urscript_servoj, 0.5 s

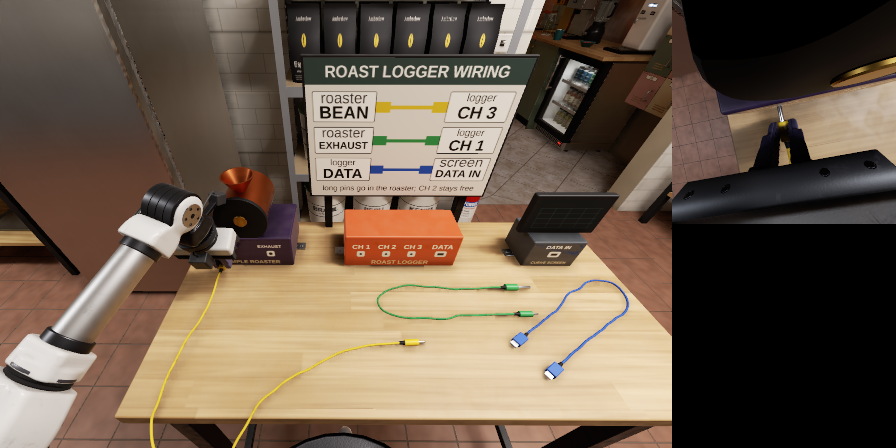R joints -92 78 74 115 103 90 158, 671 270 48, 35 2 -94, 4 -100 -1, 14. Torso joints 627. Base. Camera 254 3 527, 76 3 -65, 4 -100 0
servoj([-1.6016, 1.3647, 1.2978, 2.0100, 1.7931, 1.5779, 2.7599])
rq_move(223)
set_torso([0.627])
set_base([0.000, 0.000, 0.0000])

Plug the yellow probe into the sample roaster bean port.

servoj([-1.5561, 1.3756, 1.3015, 1.9573, 1.7991, 1.5661, 2.7642])
rq_move(255)
